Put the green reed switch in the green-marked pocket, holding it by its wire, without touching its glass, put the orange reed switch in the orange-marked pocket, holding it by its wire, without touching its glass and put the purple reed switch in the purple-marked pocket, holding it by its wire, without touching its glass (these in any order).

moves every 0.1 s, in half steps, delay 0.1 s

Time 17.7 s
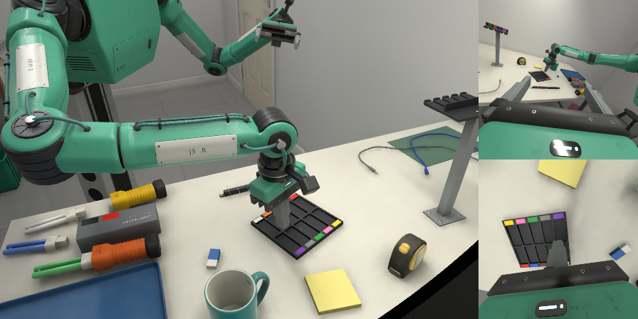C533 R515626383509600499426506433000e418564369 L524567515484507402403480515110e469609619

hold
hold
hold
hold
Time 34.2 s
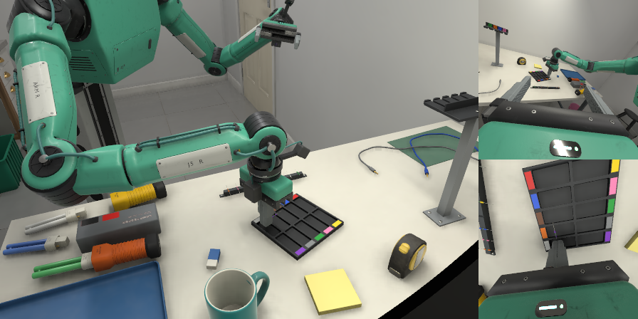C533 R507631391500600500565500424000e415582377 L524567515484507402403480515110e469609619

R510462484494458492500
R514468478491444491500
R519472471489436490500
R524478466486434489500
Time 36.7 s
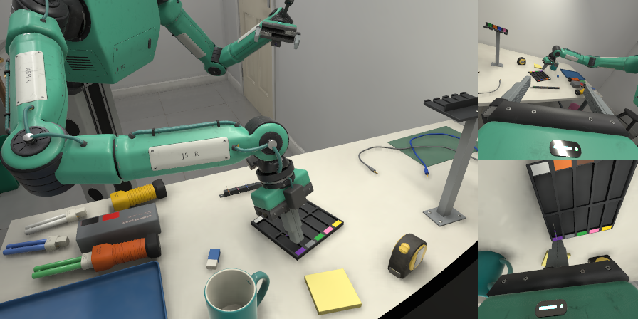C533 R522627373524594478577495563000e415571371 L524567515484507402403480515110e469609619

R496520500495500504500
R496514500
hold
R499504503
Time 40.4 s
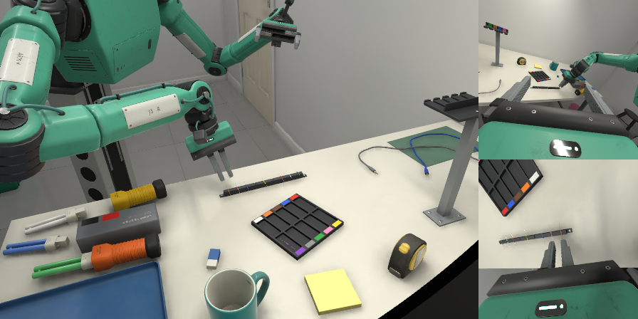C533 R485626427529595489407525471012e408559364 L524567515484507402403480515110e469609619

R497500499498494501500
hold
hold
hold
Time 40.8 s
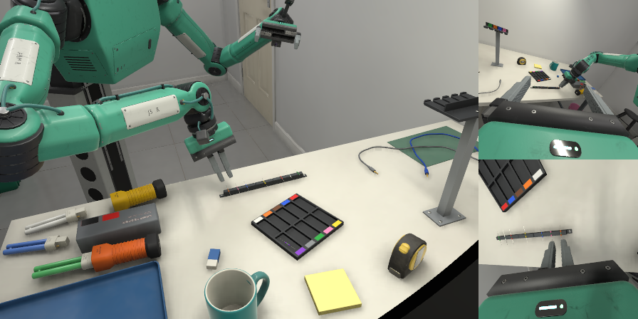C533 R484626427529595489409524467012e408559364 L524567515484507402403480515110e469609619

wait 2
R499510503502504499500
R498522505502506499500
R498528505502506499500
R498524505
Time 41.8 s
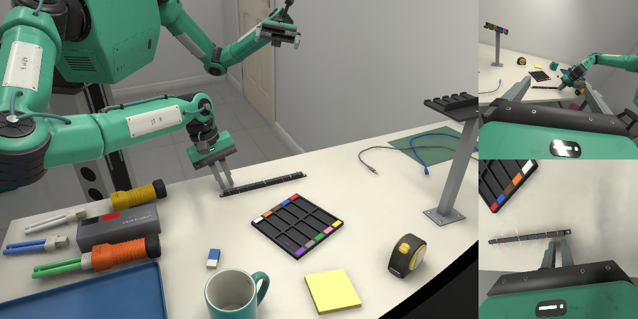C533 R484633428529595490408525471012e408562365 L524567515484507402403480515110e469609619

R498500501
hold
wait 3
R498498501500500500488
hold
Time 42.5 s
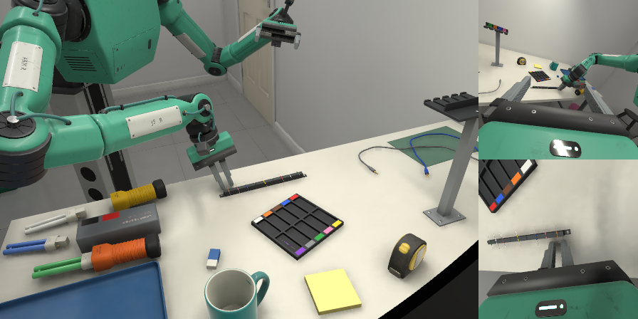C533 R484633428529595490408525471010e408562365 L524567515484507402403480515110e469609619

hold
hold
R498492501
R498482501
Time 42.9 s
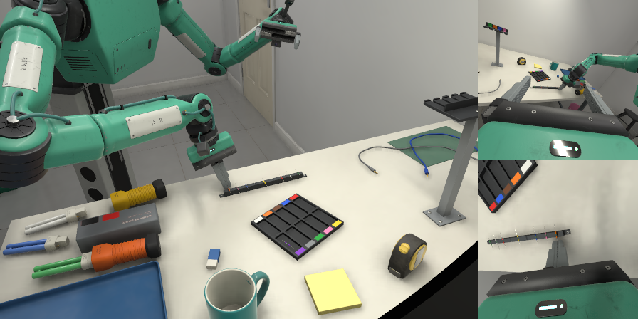C533 R484633428529595490408525471000e408562365 L524567515484507402403480515110e469609619

R505468496500496500500
R513458485499490503500
R527458467498484505500
R543466451497482508500
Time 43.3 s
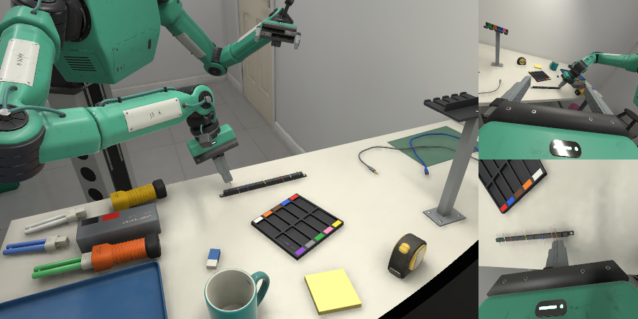C533 R487626425528596491409523465000e408558364 L524567515484507402403480515110e469609619

R555478438497482508500
R559488434496482506500
R557496435496482506500e518480500
R557500435496482506500e524486504
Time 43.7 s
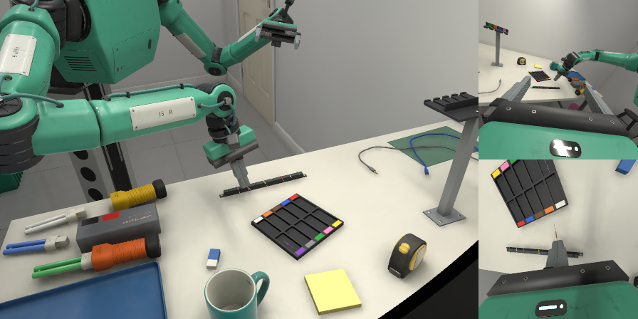C533 R499623411523597492414517453000e410553363 L524567515484507402403480515110e469609619

R554504437496482506500
R547512446498482505500
R536512459498484505500
R519510475497486504500
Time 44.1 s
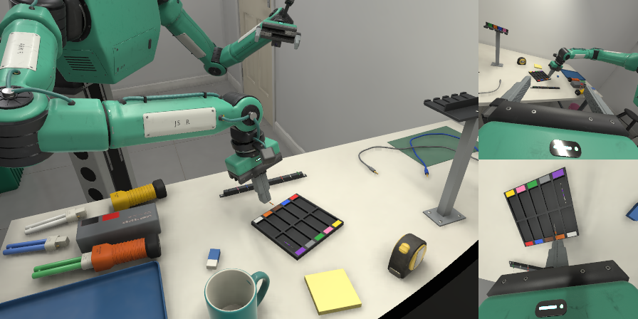C533 R508625400520598494419513443000e414553364 L524567515484507402403480515110e469609619

R506506490496492502500
R501502497498496501500
hold
hold
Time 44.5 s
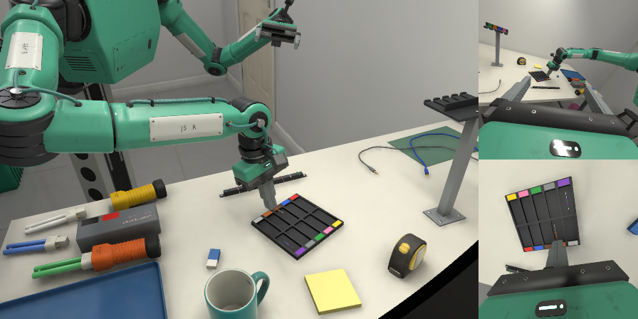C533 R510626398518598493422511438000e416553365 L524567515484507402403480515110e469609619

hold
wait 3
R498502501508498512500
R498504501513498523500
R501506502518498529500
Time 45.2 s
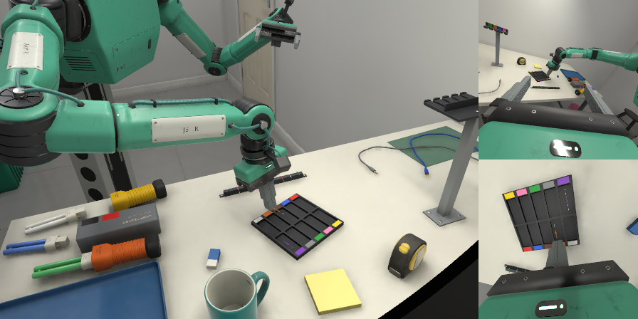C533 R510627398511599498422508438000e419553366 L524567515484507402403480515110e469609619

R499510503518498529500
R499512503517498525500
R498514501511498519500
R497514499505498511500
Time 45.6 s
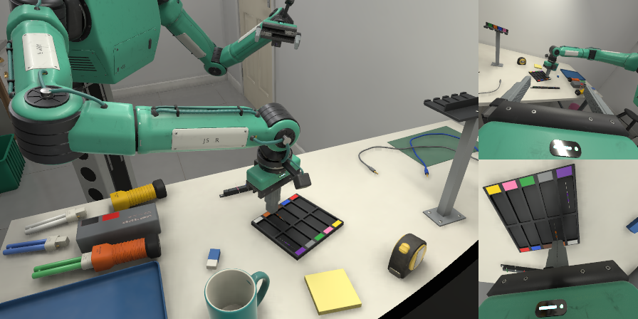C533 R511629398494599509422501437000e424555369 L524567515484507402403480515110e469609619

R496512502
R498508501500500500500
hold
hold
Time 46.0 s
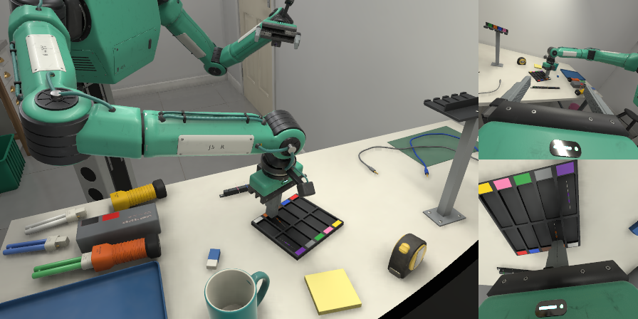C533 R510632398491599511422500437000e426557370 L524567515484507402403480515110e469609619

R498498501500500500500
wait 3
R498498501500500500512
hold
hold
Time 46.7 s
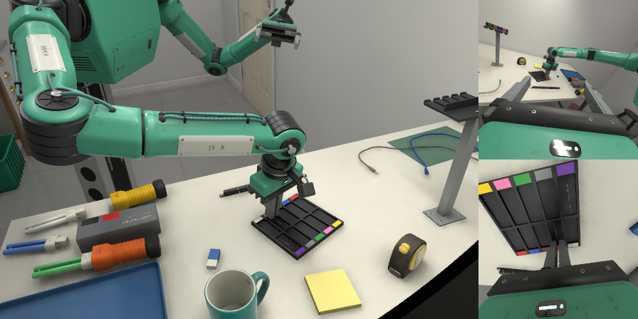C533 R511632398491599511422500437012e427557370 L524567515484507402403480515110e469609619

hold
R498492501
R498480501
R501468506498504496500
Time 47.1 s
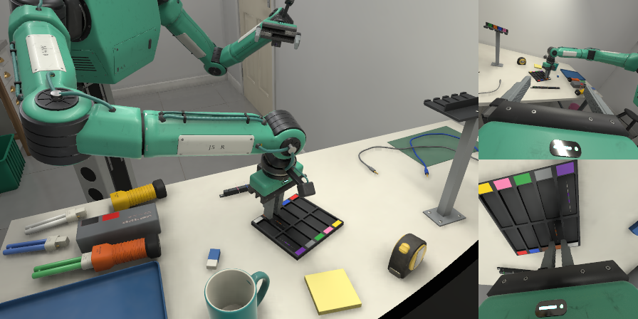C533 R510631398491599511422500437012e427557370 L524567515484507402403480515110e469609619

R506462517497508490500e497484495
R514464538498514486500e500482496
R524468564496518482500e511492504
R533476582495520480500
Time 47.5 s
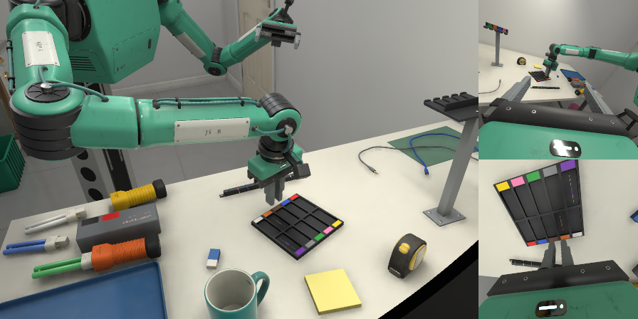C533 R514624405501600509417506444012e426553369 L524567515484507402403480515110e469609619

R534484590495518480500
R534492590496518482500
R534496590497518484500
R534502590498518481500
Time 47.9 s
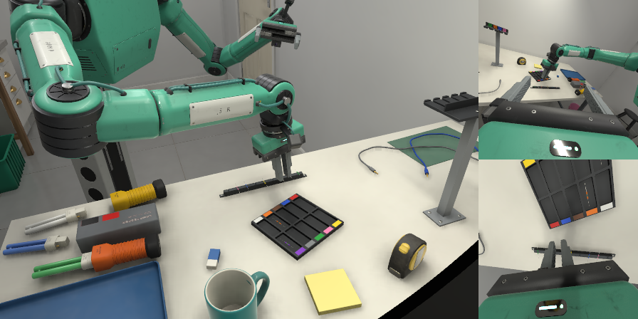C533 R522622424515599504412515455012e433556374 L524567515484507402403480515110e469609619

R534506590497518479500e549516537
R530510581495518480500
R524512564496518482500
R516514543497514484500
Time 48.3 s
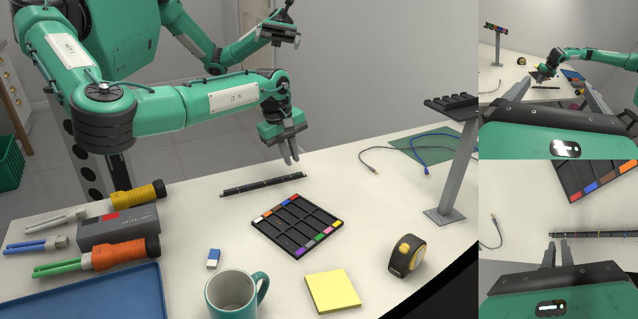C533 R528624439527596499410525465012e440558379 L524567515484507402403480515110e469609619

R509512523498512487500
R502506508498508492500
R498502501
hold
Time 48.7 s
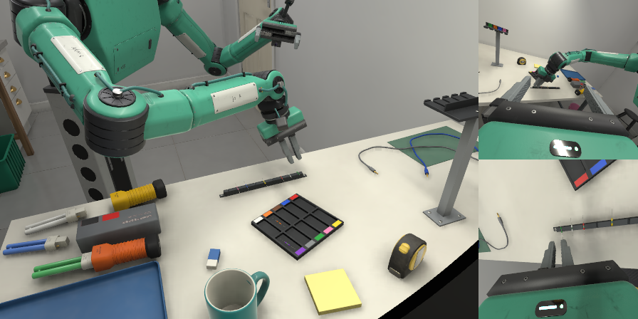C533 R530626443534594495409532472012e443562383 L524567515484507402403480515110e469609619

hold
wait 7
R499498498
hold
hold
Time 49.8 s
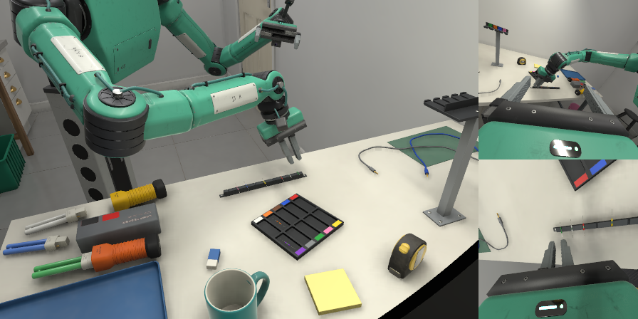C533 R530626443534594495410532471012e443562383 L524567515484507402403480515110e469609619

hold
R499512498
R498524496499500498500
R498528496
R497522499
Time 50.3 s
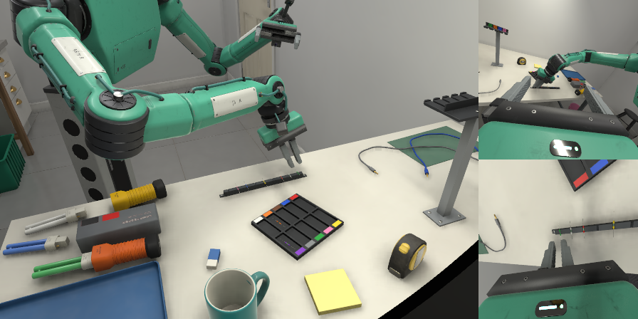C533 R530629442535594495410532471012e443563383 L524567515484507402403480515110e469609619

R498516501
R498512501
R499508498
hold
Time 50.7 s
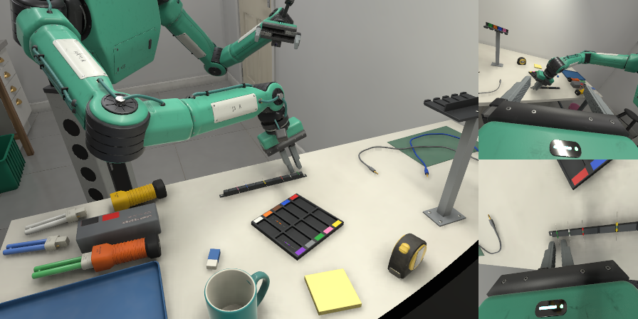C533 R530633442535594495410532471012e443565383 L524567515484507402403480515110e469609619

hold
R496498502
hold
hold
hold
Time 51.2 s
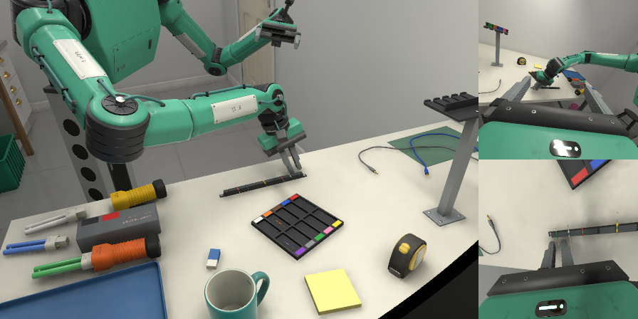C533 R530633442535594495410532471012e442565383 L524567515484507402403480515110e469609619

R500498500500500500488
hold
hold
hold
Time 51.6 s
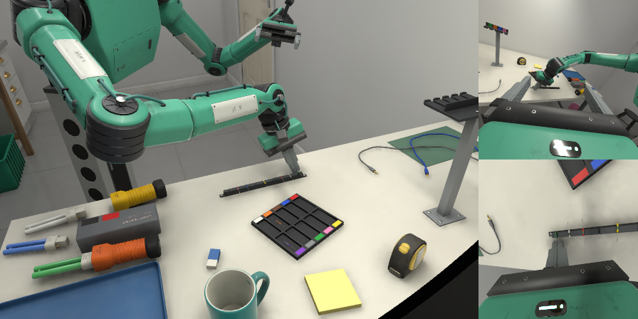C533 R530633442535594495410532471000e443565384 L524567515484507402403480515110e469609619

R496492500
R496480500
R496468491499496503500
R497460475498492505500
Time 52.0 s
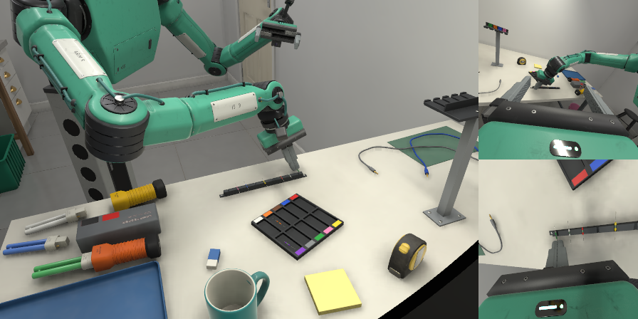C533 R530631442535594495410532471000e442565383 L524567515484507402403480515110e469609619

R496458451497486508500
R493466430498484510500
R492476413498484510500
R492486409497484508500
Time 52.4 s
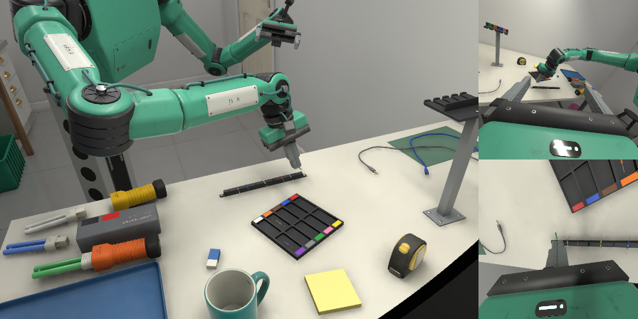C533 R529624431529596497411526462000e439559379 L524567515484507402403480515110e469609619

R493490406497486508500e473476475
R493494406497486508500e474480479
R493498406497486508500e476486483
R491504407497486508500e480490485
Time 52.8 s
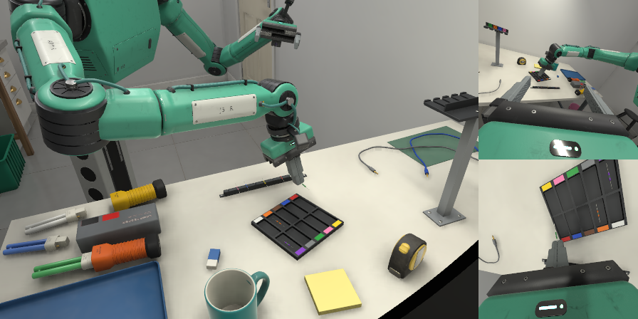C533 R528622411524597498415520452000e432554373 L524567515484507402403480515110e469609619

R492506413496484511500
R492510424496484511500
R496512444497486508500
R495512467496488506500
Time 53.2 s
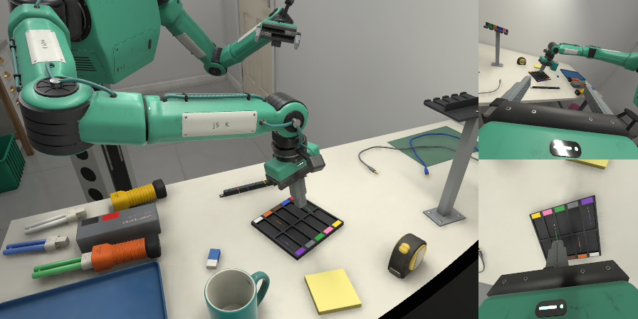C533 R526624394517599498419513442000e428552370 L524567515484507402403480515110e469609619

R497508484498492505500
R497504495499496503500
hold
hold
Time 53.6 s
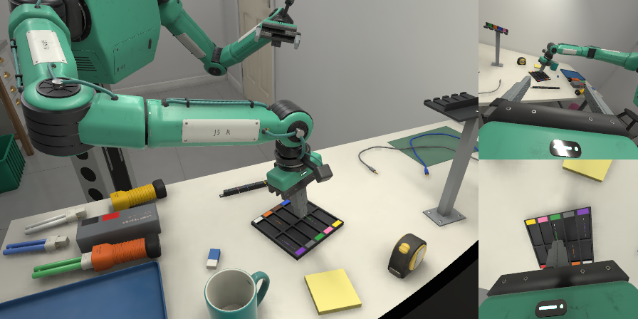C533 R526626391514599498422510438000e429553370 L524567515484507402403480515110e469609619

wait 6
R499496503
hold
R499498503
hold
hold
R498500501507498510500
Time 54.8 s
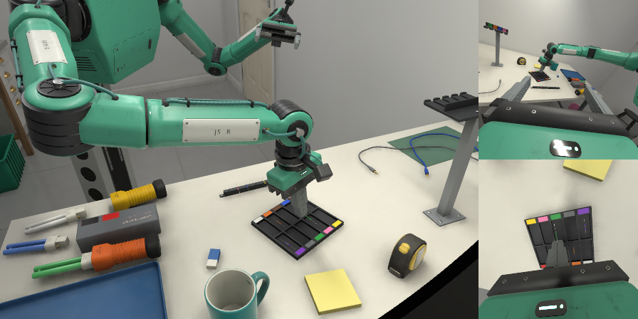C533 R526626391514599498422510438000e429553371 L524567515484507402403480515110e469609619

R498504501515498522500
R499508503518498529500
R499512503518496529500
R498512501517496525500
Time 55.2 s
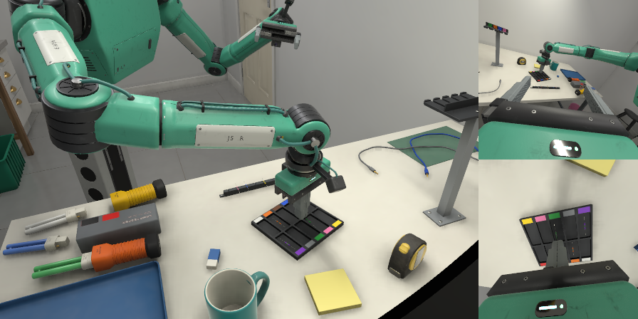C533 R526628391496599510422503437000e437555376 L524567515484507402403480515110e469609619

R496512502514498520500
R496514502
R496514502502500504500
R497508499
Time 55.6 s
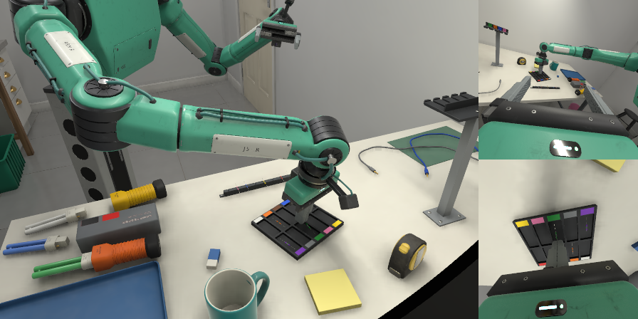C533 R526631391487598516422500437000e441556379 L524567515484507402403480515110e469609619

R498504501
hold
hold
hold
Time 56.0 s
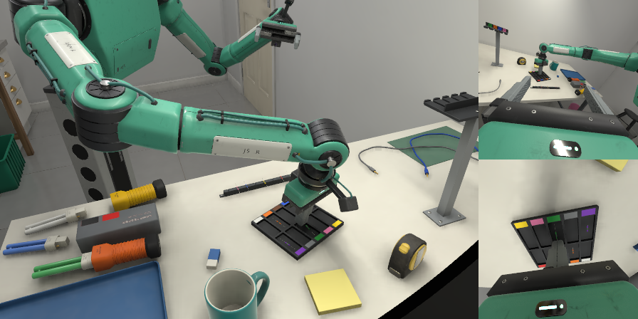C533 R526632391486598516422500437000e442557380 L524567515484507402403480515110e469609619

hold
hold
R497498499500500500530
hold
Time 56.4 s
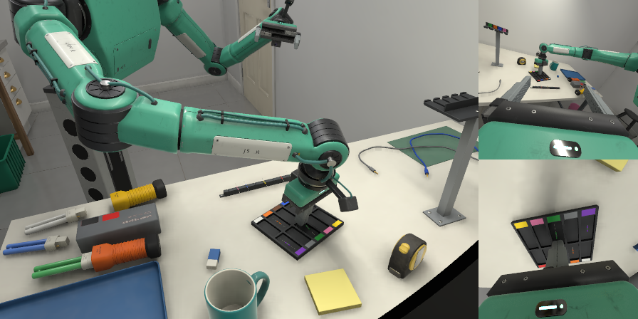C533 R526632391486598516422500437005e442557380 L524567515484507402403480515110e469609619

hold
hold
R499492503
R499480503
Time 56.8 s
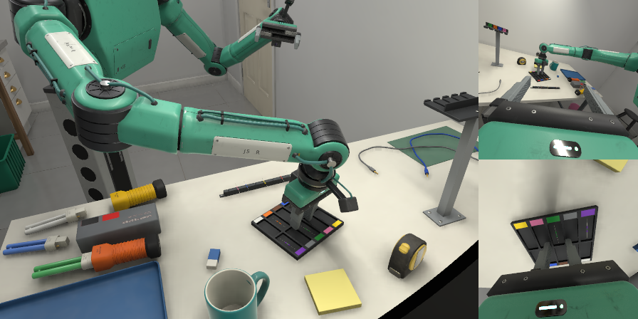C533 R526632391486598516422500437030e442557380 L524567515484507402403480515110e469609619

R498468501497500495500e497478490
R496460502492500488500e479476479
R491450504489502481500e465474468
R486442507484502476500
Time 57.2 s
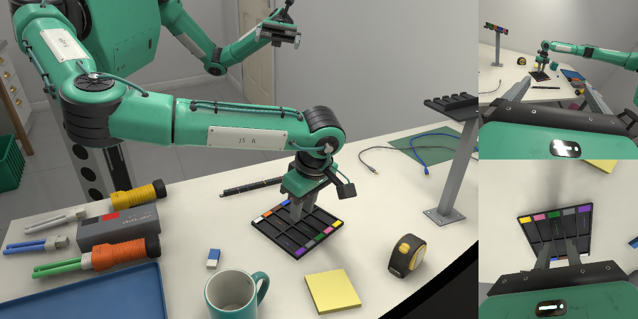C533 R525624391494599511422502437030e437552375 L524567515484507402403480515110e469609619

R481436507483504473500
R477436509482504471500
R474440510482502471500
R472442511483502473500
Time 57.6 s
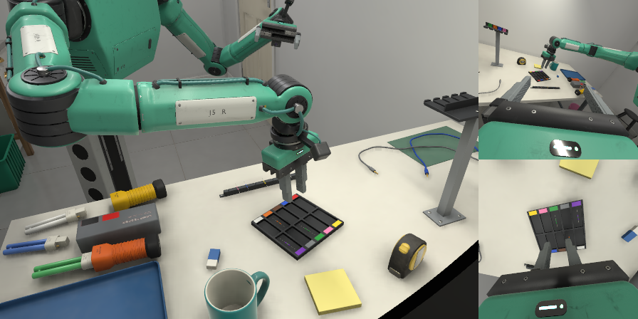C533 R522613393512599499422509438030e427547369 L524567515484507402403480515110e469609619

R474448510483502475500
R477458509485502478500
R484468508488502484500
R489480505492502488500
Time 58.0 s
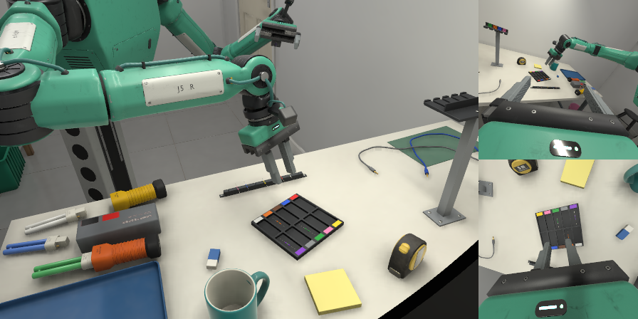C533 R517603395528595487423515438030e417544364 L524567515484507402403480515110e469609619

R493488503497500493500
R496494502498500496500
R498496501
hold
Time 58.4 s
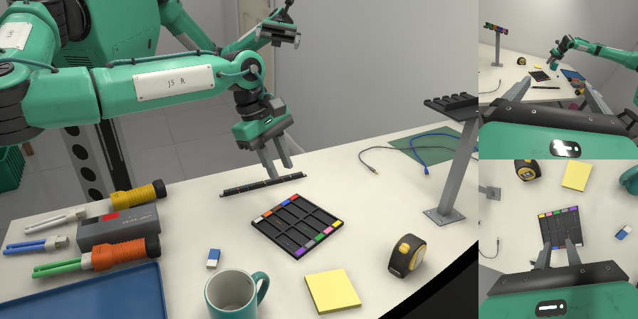C533 R516601395533593484423517438030e414543363 L524567515484507402403480515110e469609619

hold
hold
hold
hold
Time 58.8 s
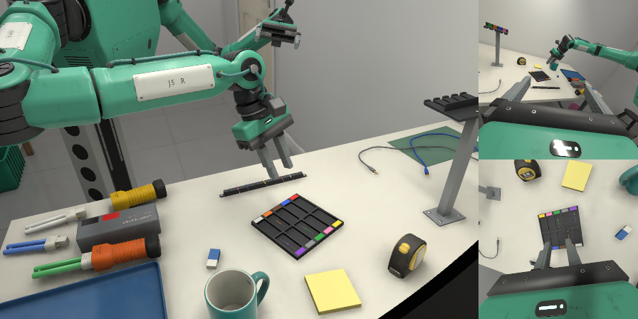C533 R516601395533593484423517438030e414543363 L524567515484507402403480515110e469609619

hold
hold
hold
hold
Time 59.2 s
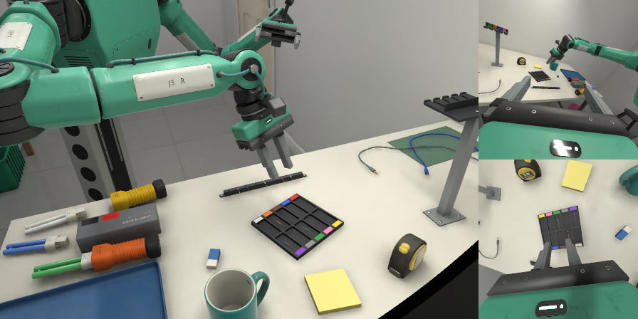C533 R516601395533593485423517438030e414543363 L524567515484507402403480515110e469609619

done
